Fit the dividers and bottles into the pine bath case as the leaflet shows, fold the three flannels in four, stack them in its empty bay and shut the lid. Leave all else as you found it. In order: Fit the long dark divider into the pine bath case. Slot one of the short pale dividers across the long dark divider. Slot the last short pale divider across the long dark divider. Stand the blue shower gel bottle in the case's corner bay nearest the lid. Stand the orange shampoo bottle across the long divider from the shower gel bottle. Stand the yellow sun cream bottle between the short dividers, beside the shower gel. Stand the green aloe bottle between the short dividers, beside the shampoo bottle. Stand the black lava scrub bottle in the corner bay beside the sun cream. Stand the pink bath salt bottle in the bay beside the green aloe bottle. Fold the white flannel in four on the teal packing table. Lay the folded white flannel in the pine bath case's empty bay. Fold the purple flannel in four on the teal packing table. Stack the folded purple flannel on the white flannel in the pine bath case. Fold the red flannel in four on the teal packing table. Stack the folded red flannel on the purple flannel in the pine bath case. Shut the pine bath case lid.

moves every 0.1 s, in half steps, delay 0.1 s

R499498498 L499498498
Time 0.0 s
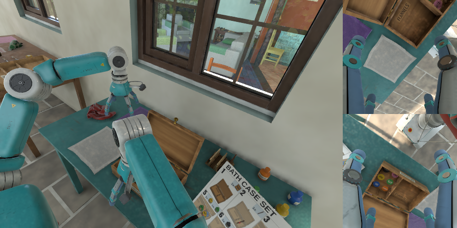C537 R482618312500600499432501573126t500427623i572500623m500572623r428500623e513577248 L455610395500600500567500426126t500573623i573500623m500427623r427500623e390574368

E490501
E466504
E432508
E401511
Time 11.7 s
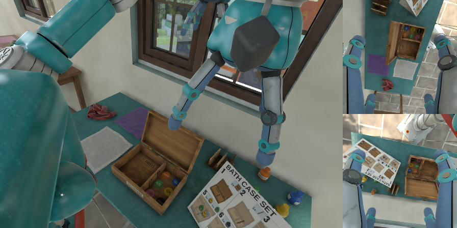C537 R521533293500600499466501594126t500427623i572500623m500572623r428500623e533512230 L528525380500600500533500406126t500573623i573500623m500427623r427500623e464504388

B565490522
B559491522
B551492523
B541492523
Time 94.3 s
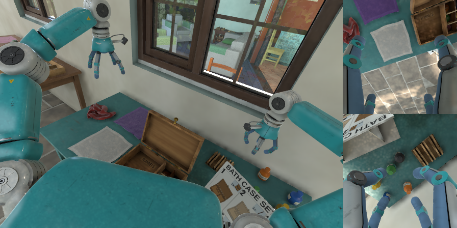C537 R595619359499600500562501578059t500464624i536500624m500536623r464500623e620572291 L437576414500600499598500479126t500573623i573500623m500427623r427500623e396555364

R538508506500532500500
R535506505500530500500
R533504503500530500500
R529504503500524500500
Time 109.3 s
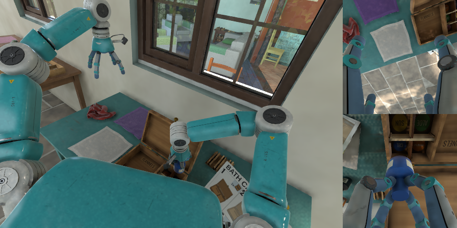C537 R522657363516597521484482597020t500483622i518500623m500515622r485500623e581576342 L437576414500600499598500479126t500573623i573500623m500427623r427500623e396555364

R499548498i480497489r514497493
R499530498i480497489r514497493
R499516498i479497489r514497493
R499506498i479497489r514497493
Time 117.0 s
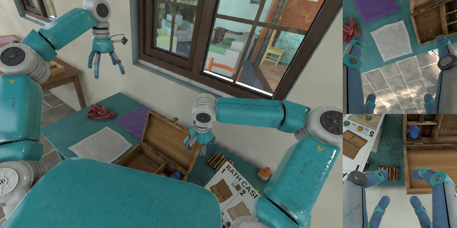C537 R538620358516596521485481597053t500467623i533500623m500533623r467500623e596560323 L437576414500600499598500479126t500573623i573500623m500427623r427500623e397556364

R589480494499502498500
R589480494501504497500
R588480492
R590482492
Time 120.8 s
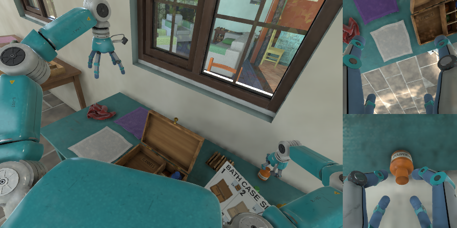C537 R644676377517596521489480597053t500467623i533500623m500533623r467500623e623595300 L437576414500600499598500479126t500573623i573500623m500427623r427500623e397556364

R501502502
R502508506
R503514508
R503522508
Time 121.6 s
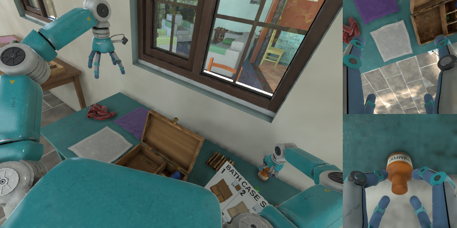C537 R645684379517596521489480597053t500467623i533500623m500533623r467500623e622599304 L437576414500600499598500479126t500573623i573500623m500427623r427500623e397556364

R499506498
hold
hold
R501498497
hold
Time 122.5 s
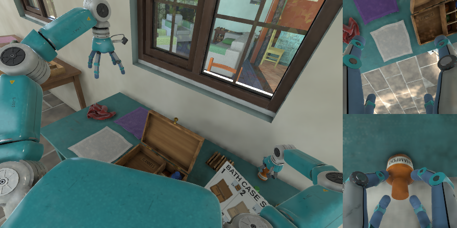C537 R645686379518596521489480597049t500469623i530500624m500531624r470500623e622601304 L437576414500600499598500479126t500573623i573500623m500427623r427500623e397556364

Rt500506500i494500500m500493500r505500500
Rt500505500i494500500m500494500r505500500
Rt500505500i494500500m500494500r506500500
Rt500506500i494500500m500493500r506500500
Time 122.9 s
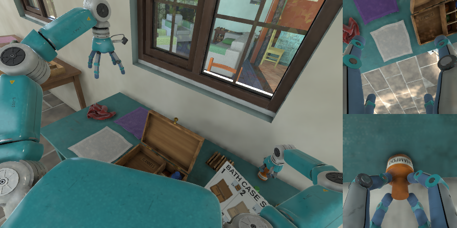C537 R645686379517596521489480597036t500475623i524500624m500524624r475500623e622601304 L437576414500600499598500479126t500573623i573500623m500427623r427500623e397556364

Ri494500500m500494500r506500500
Rt500506500i494500500m500493500r506500500
Rt500506499i493500499m500493499r506500499
Rt500501499i499500499m500495499r504500499
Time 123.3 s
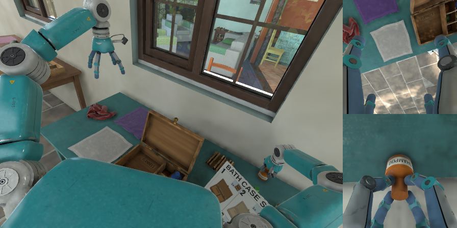C537 R645686379517596521489480597024t500481624i519500624m500518624r481500624e622601304 L437576414500600499598500479126t500573623i573500623m500427623r427500623e397556364

Rt500506497i491500495m500491495r508500496
Rt500511494i483500491m500484491r516500492
Rt500513494i481500490m500482490r518500491
Rt500510495i485500493m500486493r514500493
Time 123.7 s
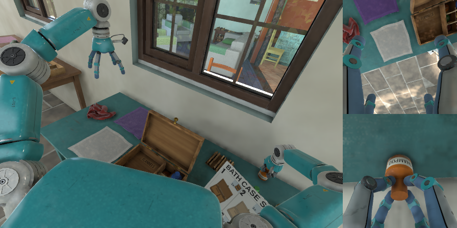C537 R645686379517596521489480597021t500482623i517500623m500516623r483500623e622601304 L437576414500600499598500479126t500573623i573500623m500427623r427500623e397556364

hold
hold
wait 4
R499494498
R499488498
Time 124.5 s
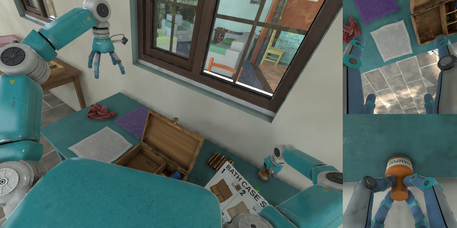C537 R645686379517596521489480597020t500482623i517500623m500516623r483500623e622601304 L437576414500600499598500479126t500573623i573500623m500427623r427500623e397556364

R499480498
R499472498
R500468500
R500470500t500511495i484499492m500485492
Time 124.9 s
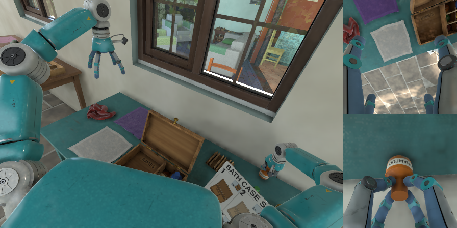C537 R645682379518596521489480597020t500482623i517500623m500516623r483500623e623599303 L437576414500600499598500479126t500573623i573500623m500427623r427500623e397556364

R497478499t500512494i482499491m500483491r516499491
R499484498t500513494i480499490m500481490r518499490
Rt500514493i480499489m500481489r519499490
R499494498i480499489r519499490
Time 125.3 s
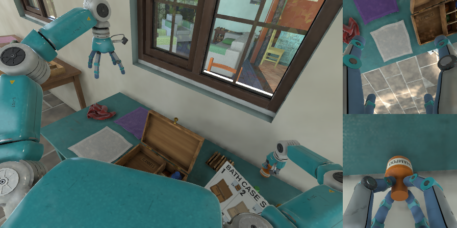C537 R645678379518596521489480597020t500483623i517500623m500516623r484500623e623597302 L437576414500600499598500479126t500573623i573500623m500427623r427500623e397556364

Ri480499489r519499490
hold
R499494498
R499490498
R499482496
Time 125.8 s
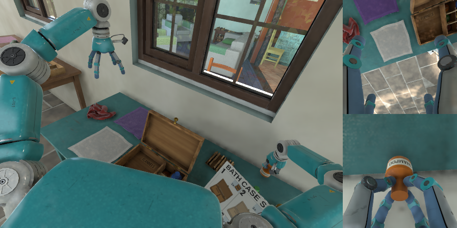C537 R645678379517596521489480597020t500483623i517500623m500515623r484500623e623597302 L437576414500600499598500479126t500573623i573500623m500427623r427500623e397556364

R496468495
R494452494e502474487
R493436492e501464485
R493422492
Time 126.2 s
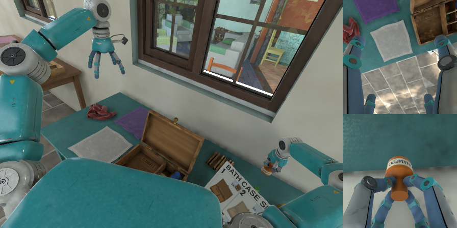C537 R644672378518596522489480597020t500483623i517500623m500515623r484500623e623594300 L437576414500600499598500479126t500573623i573500623m500427623r427500623e397556364

R490412491
R490408489
R490406489i480499489m501481490r519499490
R490406489i480499489m501481490r519499490
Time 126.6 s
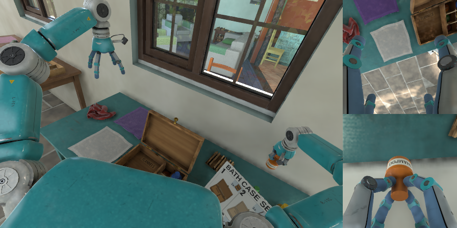C537 R643655377518596522489480597020t500483623i517500623m500515623r484500623e623586295 L437576414500600499598500479126t500573623i573500623m500427623r427500623e396555364

R490406491i480499489m501481490r519499490
R490406491500498500500i480499489m501481490r519499490
R488406489i480499489m501481490r518499490
R488406489i480499489m501481489r518499490e492470494
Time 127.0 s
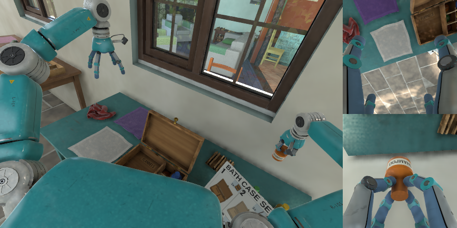C537 R641635375517596522489480597020t500483623i517500623m500516623r484500623e623581291 L437576414500600499598500479126t500573623i573500623m500427623r427500623e396555364

R483412489i480499489m501481489r518498490
R480418490i480498489m501481489r519498490
R466432489i480498489m501481490r518498490
R452448489i480498489m501481490r518498490
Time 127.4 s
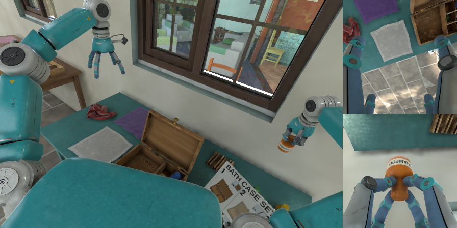C537 R637617373517596522488480597020t500483623i517500623m500515623r484500623e621575290 L437576414500600499598500479126t500573623i573500623m500427623r427500623e397556364

R433466490i480498489m501481490r518498490
R421482487i480498489m501481490r518498490
R413490488500498500500i480498489m501481490r518498490
R411492489i480498489m501481490r518498490
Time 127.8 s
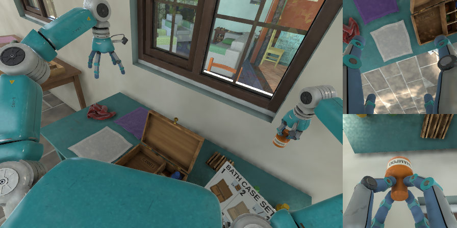C537 R624610371518596522488480597020t500483623i517500623m500516623r484500623e621573288 L437576414500600499598500479126t500573623i573500623m500427623r427500623e397556364

R407492488498498501500i480498489m501481490r518498490e493484509
R407494488i480498489m501481490r518498490e489482512
R407494488i480498489m501481490r518498490
R409494488501498502500i480498489m501481490r518498490
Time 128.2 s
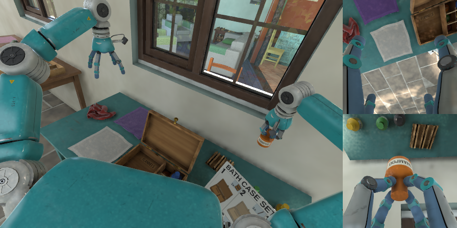C537 R605609369518596521487481597020t500483623i517500623m500516623r484500623e619570290 L437576414500600499598500479126t500573623i573500623m500427623r427500623e397556364

R409494489i480498489m501481490r518498490
R409494489i480498489m501481490r518498490
R409494488i480498489m501481490r518498490
R409494488500498500500i480498489m501481490r518498490
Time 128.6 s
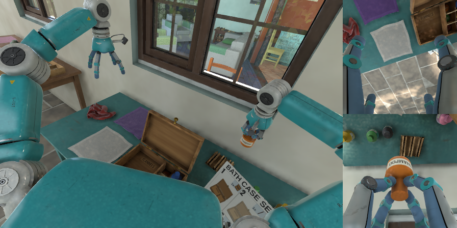C537 R585608367517596522486480597020t500483623i517500623m500516623r484500623e616567296 L437576414500600499598500479126t500573623i573500623m500427623r427500623e397556364

R409494488i480498489m501481490r518498490e470474540
R409494488498498501500i480498489m501481490r518498490e464470542
R409494488i480498489m501481490r518498490
R407494488i480498489m501481490r518498490
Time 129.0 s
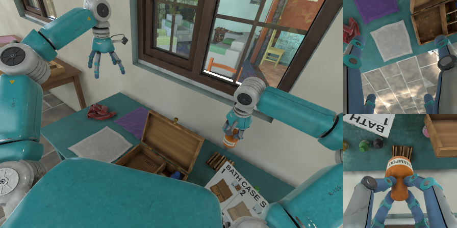C537 R566607365517596522485481597020t500483623i517500623m500516623r484500623e610562304 L437576414500600500598500479126t500573623i573500623m500427623r427500623e397556364

R407494490501498502500i480498489m501481490r518498491
R409494489i480498489m501481490r518498491
R411494489i480498489m501481490r518498490
R411498489500498500500i480498489m501481490r518498490
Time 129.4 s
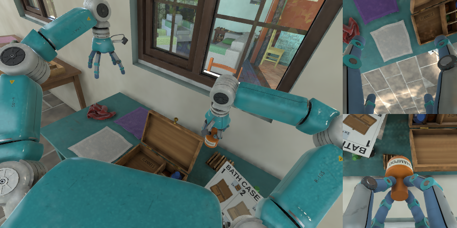C537 R546607363516596522484481597020t500483623i517500623m500516623r484500623e600557315 L437576414500600499598500479126t500573623i573500623m500427623r427500623e397556364

R418508495i480498489m501481490r518498490e438480541
R426520501i480497489m501481490r518497490
R437536507i480497489m501481490r518497491
R448552514i480497489m502481490r518497491
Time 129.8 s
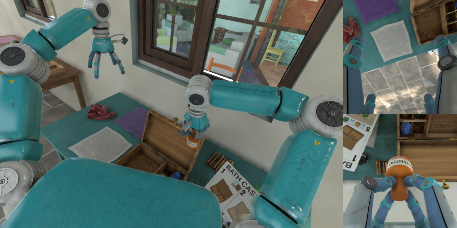C537 R528609362517596522484481597020t500483623i517500623m500516623r484500623e587554324 L437576414500600500598500479126t500573623i573500623m500427623r427500623e397556364

R457566522i480497489m502481490r518497491
R462572524i480497489m502481490r518497490
R462574526i480497489m502481490r518497490
R464576525i480497489m502481490r518497490
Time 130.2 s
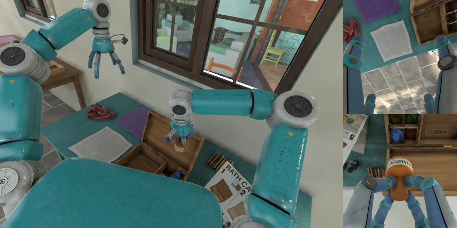C537 R518623366517596522484481597020t500483623i517500623m500516623r484500623e578559334 L437576414500600499598500479126t500573623i573500623m500427623r427500623e397556364

R467578522i480497489m502481490r518497491e462538537
R472578518i479497489m502481490r518497491e463538532
R479580512i479497489m502481490r518497491
R486582507i480497489m502481490r518497491
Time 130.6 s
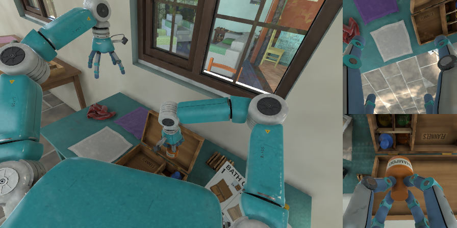C537 R511640372517596522484481597020t500483623i517500623m500516623r484500623e570567342 L437576414500600500598500479126t500573623i573500623m500427623r427500623e397556364

R492580503i480497489m502481490r518497490
R498576501i480497489m502481490r518497490
R499562498i480497489m502481490r518497490
R499548498i480497489m502482490r518497491
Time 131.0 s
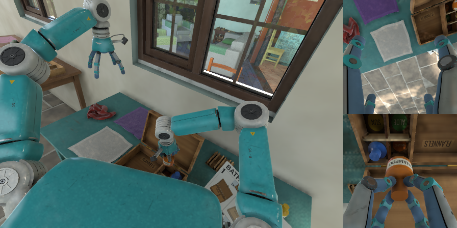C537 R510658373517596522483480597020t500483623i517500623m500516623r484500623e566578347 L437576414500600499598500479126t500573623i573500623m500427623r427500623e397556364

R499532498i480497489m502482490r518497491
R499518498i479497489m502482490r518497491e497508503
Ri479497488m502482490r518497490e498500501
R499498498t500514492i479497488m502482490r518497490
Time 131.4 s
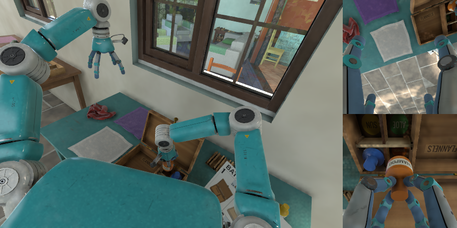C537 R510667373516596522483480597020t500483623i517500623m500516623r484500623e565583349 L437576414500600499598500479126t500573623i573500623m500427623r427500623e397556364

Ri480497488m502482490r518497490
Ri479497488m502482490r518497490
Ri479497489m502482490r518497491
R499498498497500503500i480497489m502482490r518497490
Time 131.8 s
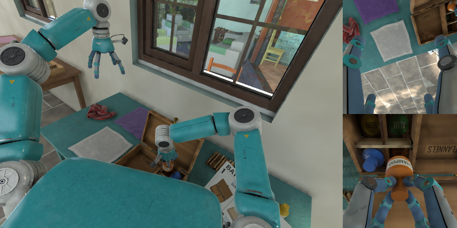C537 R509667373516596522483480597020t500483623i516500623m500516623r484500623e565583349 L437576414500600499598500479126t500573623i573500623m500427623r427500623e397556364

R499500498495500504500i480497489m502482490r518497490
R499504498493500505500i479497489m502482490r518497491
R499506498494500506500i479497489m502482490r518497491
R499508498494500506500i479497489m502482490r518497491
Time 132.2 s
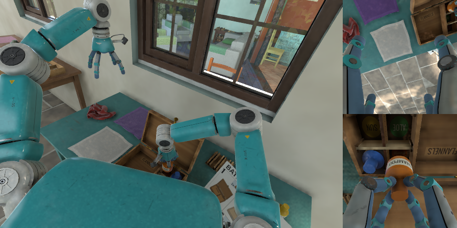C537 R509668373514597519484483597020t500483622i517500623m500516623r484500623e566584349 L437576414500600499598500479126t500573623i573500623m500427623r427500623e397556364

R501508497i479497488m502482490r518497490
R501508497498500501500t500514493i479497488m502482490r518497490
R499508498i479497488m502482490r518497490
R499508498i479497488m502482490r518497490
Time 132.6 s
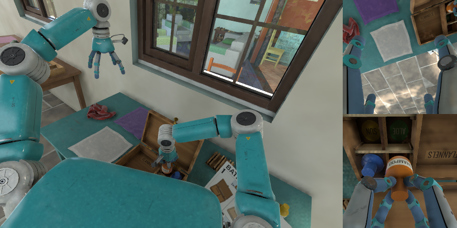C537 R509670373511598516484486598020t500483623i516500623m500516623r484500623e567587349 L437576414500600499598500479126t500573623i573500623m500427623r427500623e397556364

R499508498i479497488m502482490r518497490
R499508498i479497488m502482490r518497490
R499508498i479497488m502482490r518497490
R499508498i479497488m502482490r518497490
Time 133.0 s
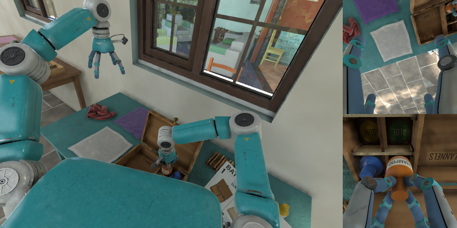C537 R509673373511598516484486598020t500483623i517500623m500516623r484500623e567588350 L437576414500600499598500479126t500573623i573500623m500427623r427500623e397556364

R499508498i479497488m502482490r518497491
R499508498i479497488m502482490r518497491
R499508498i479497488m502482490r518497491
R499508498i479497488m502482490r518497490
